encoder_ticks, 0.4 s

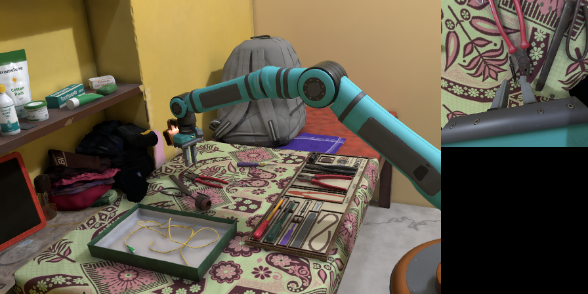R joints 48 48 58 0 73 6, 735 -759 56, 0 1 -100, 82 58 0, 24. Base. Camera 932 829 725, -18 -91 -36, -97 23 -8
2599,2598,2711,2051,2881,2120,24,0,0,2048

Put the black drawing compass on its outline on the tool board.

2598,2608,2730,2044,2850,2138,18,0,0,2048
